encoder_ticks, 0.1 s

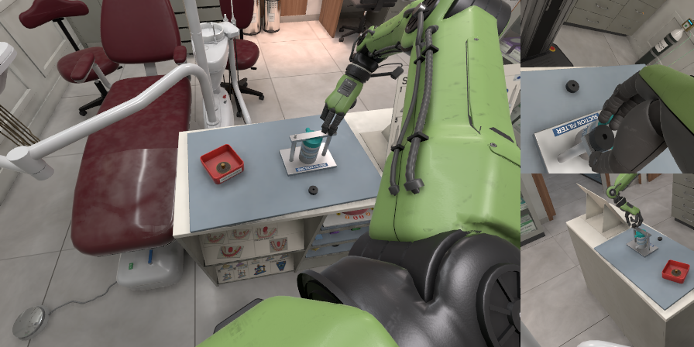R joints -64 128 53 85 27, 439 -490 155, 8 2 -100, -31 95 0, 34, tips 15 22 124, 23 72 125, 6 72 125, -10 40 66. Torso joints 678. Base. Camera 112 -38 623, 50 -30 -81, -52 -86 0
1320,3508,2653,3019,2358,34,15,22,124,23,72,125,6,72,125,-10,40,66,678,0,0,2048

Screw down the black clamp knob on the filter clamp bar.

1319,3507,2652,3020,2356,32,15,24,124,23,70,125,6,69,125,-10,40,66,678,0,0,2048
